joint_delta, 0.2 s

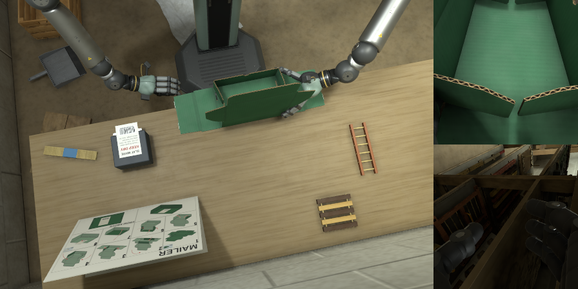R joints 55 74 -118 96 3 40 35, 356 -271 783, 17 86 -48, 9 47 88, 45, tips 0 -34 145, 23 29 147, 0 29 147, -23 29 147. L joints 75 58 -110 98 -17 33 136, 490 118 894, 0 -87 -50, -100 1 -1, 126, tips 0 96 131, 23 -80 142, 0 -76 145, -23 -76 145. Torso joints 772. Base. Camera 846 -193 2009, -19 4 -98, 19 98 0

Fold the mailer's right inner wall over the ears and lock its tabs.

R530472484480515496535494t500503500i500498500m500498500r500498500 L500497498498496502501500t500484510i500505503m500515505r500509503 T498 B500500500
